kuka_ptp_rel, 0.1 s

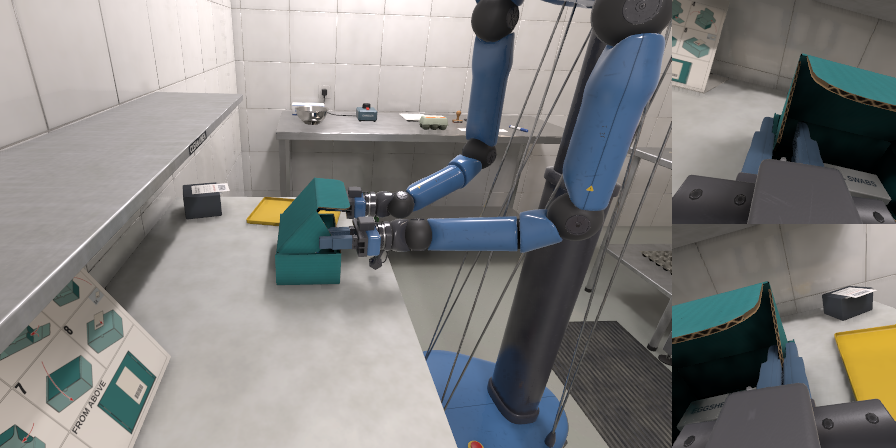R joints -24 -12 89 -109 -34 115, 537 -139 969, 99 -14 -1, -14 -99 -5, 6. L joints -31 -8 85 -110 -31 117, 551 58 966, 100 -3 -1, -3 -100 5, 24. Torso joints 777. Base. Camera 666 855 1387, -16 -89 -43, -99 16 3

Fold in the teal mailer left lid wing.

R: PTP_REL {A1 -0.05, A2 -0.03, A3 0.05, A4 0.02, A5 -0.05, A6 -0.03}
R: GRIP(0.0)
L: PTP_REL {A1 -1.43, A2 -2.72, A3 3.09, A4 2.21, A5 -1.33, A6 -2.77}
